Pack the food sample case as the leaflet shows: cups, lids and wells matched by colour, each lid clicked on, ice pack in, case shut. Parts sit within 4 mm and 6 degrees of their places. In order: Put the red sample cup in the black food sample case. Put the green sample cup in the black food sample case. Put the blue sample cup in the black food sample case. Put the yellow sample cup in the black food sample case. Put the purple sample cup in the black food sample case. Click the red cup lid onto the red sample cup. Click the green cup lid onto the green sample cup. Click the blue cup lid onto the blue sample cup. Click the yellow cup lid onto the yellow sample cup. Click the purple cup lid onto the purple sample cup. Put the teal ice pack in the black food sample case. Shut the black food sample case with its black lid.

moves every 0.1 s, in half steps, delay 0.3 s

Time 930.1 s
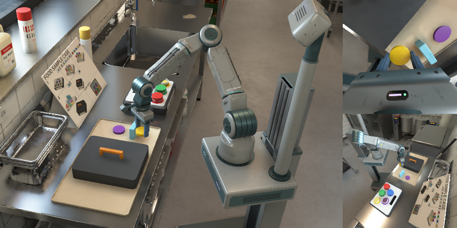C536 R481782614500600500443500582056e552687651

R523492638e565524531
R525492637503498500500e559524526
R525492637e551526524
R525490637
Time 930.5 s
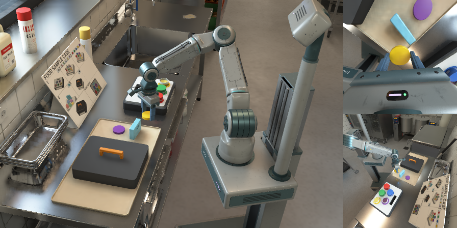C536 R487781641500600499442500582056e568692659

R523492638500498500500
R523492638
R523492638
R525490637
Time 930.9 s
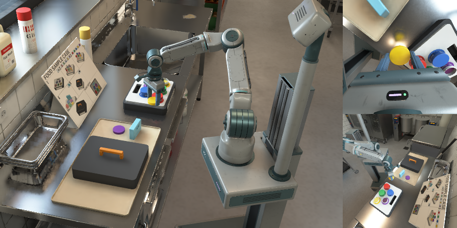C536 R492779669500600500441500581056e577698663

R525492637503498500500
R523492638
R521498632
R519510622
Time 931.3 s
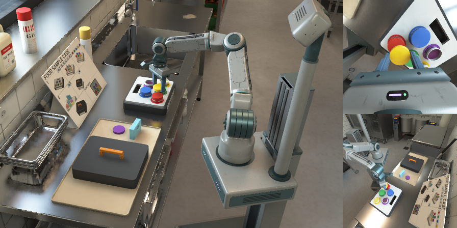C536 R498778697500600499440500580056e580704667

R516526594
R508538556
R502534523502498501500
hold
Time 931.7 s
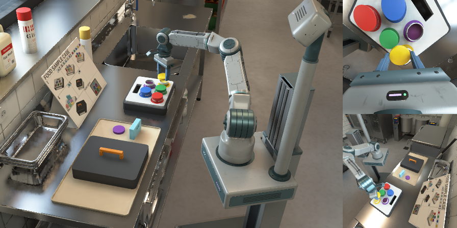C536 R502778719500600500440500580056e576711670

hold
hold
R498500499
hold
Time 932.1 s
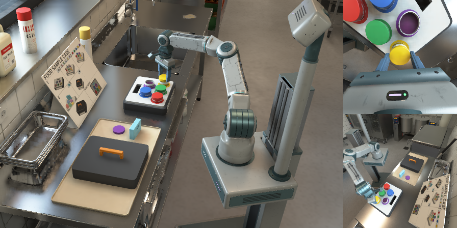C536 R503784724500600500439500579056e574716672

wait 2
R498504499
R498508499
R498510499
R500510500
R500510500
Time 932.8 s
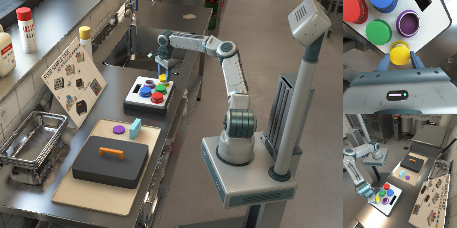C536 R503784723500600500439500579056e574716672

R500508500
R500506500
hold
hold
